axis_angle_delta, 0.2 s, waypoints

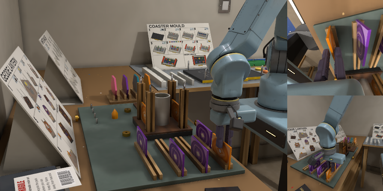R 431 264 68, 0 0 -100, 100 0 0, 12. Base. Camera 806 905 406, -25 -92 -29, -97 26 0

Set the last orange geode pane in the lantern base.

position: 0.0 0.0 0.0; gripper: 0.0
base: 0.0 0.0 0.0
